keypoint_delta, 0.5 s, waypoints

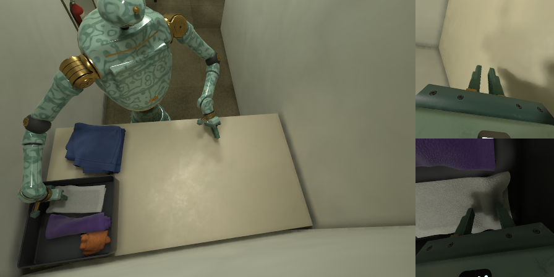R -645 1153 161, -1 100 0, -99 -1 -13, 48. L 162 1102 527, 39 66 -64, -45 75 50, 16. Base. Camera 1186, 9 90 42, 100 -10 0

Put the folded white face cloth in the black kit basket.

R525367514532487505533507504 L500500500500500500500500500 B500500500
